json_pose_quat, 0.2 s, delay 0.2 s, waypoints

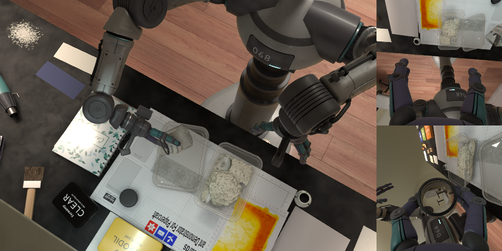R 404 -80 926, -15 92 -36, -7 -38 -92, 44, tips 0 -30 96, 8 24 97, -8 26 97. L 342 109 1071, 0 0 -100, 0 -100 0, 83, tips 0 50 96, 8 -49 97, -8 -49 97. Camera 598 76 1718, -29 -18 -94, -51 86 0
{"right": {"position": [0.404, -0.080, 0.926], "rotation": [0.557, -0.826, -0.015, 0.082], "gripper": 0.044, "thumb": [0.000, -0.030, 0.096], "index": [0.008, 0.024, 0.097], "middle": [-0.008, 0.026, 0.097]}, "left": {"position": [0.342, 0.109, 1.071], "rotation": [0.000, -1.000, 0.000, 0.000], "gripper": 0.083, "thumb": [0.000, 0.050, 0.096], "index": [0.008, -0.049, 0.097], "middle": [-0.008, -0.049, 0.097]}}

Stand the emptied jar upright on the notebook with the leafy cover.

{"right": {"position": [0.427, -0.216, 0.904], "rotation": [0.378, -0.872, -0.252, -0.180], "gripper": 0.029, "thumb": [0.000, -0.010, 0.092], "index": [0.008, 0.009, 0.093], "middle": [-0.008, 0.009, 0.093]}}
